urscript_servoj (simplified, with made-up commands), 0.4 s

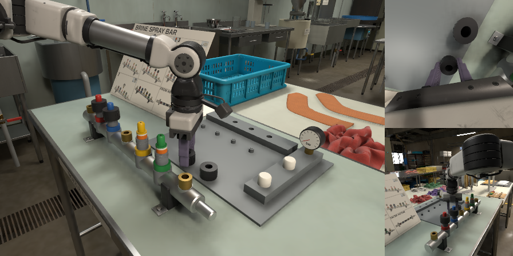R joints -58 95 103 120 92 76 4, 653 -5 22, -1 0 -100, -91 -41 1, 37. Torso joints 679. Base. Camera 262 -335 351, 70 56 -45, 63 -78 1
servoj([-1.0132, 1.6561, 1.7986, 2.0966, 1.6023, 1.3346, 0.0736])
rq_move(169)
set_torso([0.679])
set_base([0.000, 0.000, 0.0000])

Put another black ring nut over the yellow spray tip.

servoj([-1.0216, 1.6899, 1.7505, 2.1083, 1.5526, 1.3632, -0.1083])
rq_move(199)
